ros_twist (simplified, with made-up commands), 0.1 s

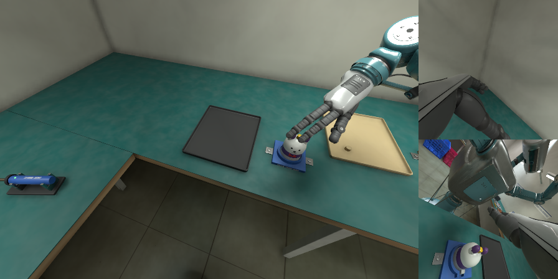R 528 -211 116, 1 28 -96, -66 72 20, 29, tips 60 102 75, 26 141 100, 4 149 106. L 531 153 432, 69 -45 -56, -57 -82 -4, 96, tips 15 12 123, 21 -106 124, 4 -106 125. Base. Camera 215 8 406, 66 7 -75, 10 -99 0

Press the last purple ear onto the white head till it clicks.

right_twist: {linear: {x: 0.000, y: 0.000, z: 0.000}, angular: {x: 0.00, y: 0.00, z: 0.00}}
right_gripper: {position: 0.009}
right_thumb: {thumb_x: -0.011, thumb_y: -0.116, thumb_z: 0.069}
right_index: {index_x: -0.053, index_y: -0.283, index_z: 0.144}
right_middle: {middle_x: -0.010, middle_y: -0.354, middle_z: 0.123}
left_twist: {linear: {x: 0.000, y: 0.000, z: 0.000}, angular: {x: 0.00, y: 0.00, z: 0.00}}
left_gripper: {position: 0.096}
left_thumb: {thumb_x: 0.000, thumb_y: 0.000, thumb_z: 0.000}
left_index: {index_x: 0.000, index_y: 0.000, index_z: 0.000}
left_middle: {middle_x: 0.000, middle_y: 0.000, middle_z: 0.000}
cmd_vel: {linear: {x: 0.000, y: 0.000}, angular: {z: 0.00}}
